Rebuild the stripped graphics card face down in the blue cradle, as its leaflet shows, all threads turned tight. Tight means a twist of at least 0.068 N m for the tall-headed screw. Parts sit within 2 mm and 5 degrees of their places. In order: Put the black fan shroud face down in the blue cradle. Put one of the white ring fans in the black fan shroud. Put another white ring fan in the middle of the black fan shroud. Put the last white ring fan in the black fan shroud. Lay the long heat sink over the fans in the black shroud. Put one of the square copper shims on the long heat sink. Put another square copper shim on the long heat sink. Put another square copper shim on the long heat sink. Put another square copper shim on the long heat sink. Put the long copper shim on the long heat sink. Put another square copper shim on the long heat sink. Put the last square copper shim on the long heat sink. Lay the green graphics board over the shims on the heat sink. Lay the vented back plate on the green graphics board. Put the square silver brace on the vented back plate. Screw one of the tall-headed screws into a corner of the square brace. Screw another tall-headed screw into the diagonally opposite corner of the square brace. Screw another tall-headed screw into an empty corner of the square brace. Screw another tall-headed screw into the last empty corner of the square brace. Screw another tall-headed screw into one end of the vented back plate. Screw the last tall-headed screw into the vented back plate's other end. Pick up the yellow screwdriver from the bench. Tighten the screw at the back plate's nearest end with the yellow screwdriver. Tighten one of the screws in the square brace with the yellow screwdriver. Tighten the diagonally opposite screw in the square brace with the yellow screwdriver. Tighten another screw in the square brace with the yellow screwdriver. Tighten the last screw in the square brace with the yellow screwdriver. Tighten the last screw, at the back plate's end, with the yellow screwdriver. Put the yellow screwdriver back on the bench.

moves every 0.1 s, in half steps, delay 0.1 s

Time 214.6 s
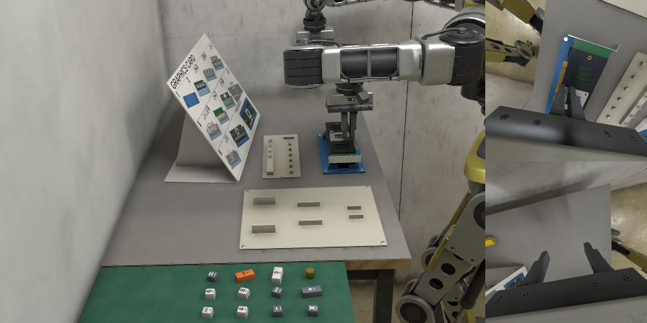C527 R544651693500600500600500497067e616590694 L556665599500600500400500499007e524593536

hold
L500500500500500500510
L500500500500500500506
hold
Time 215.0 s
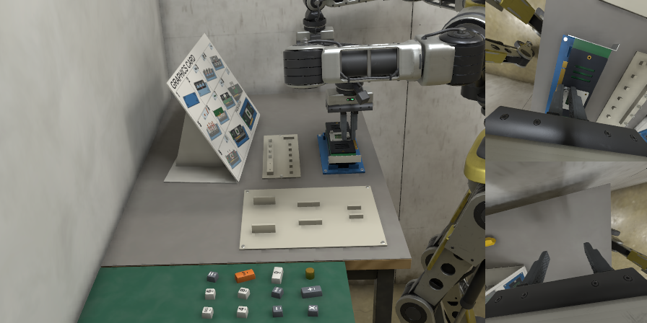C527 R544651693500600500600500497067e616590694 L556665599500600500400500499011e524593536

hold
L500500500500492500500
L500500500500454500500
L500500500500414500500
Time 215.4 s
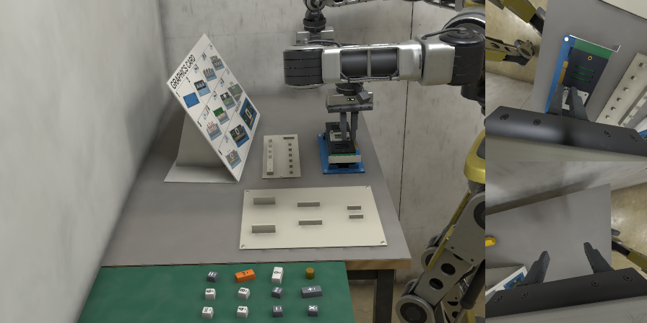C527 R544651693500600500600500497067e616590694 L556665599500600500400500492013e524593536

L500500500500394500500e500504500
L500500500500390500500
L500500500500392500500
L500500500500392500500
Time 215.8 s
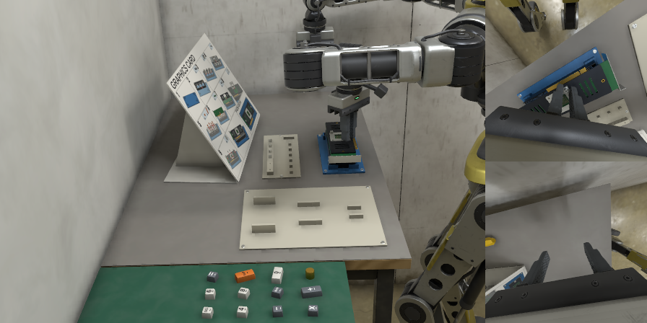C527 R544651693500600500600500497067e616590694 L556665599500600500427500431013e524594536

L500500500500390500500
L500500500500390500500
L500500500500390500500e501506501
L500500500500392500500
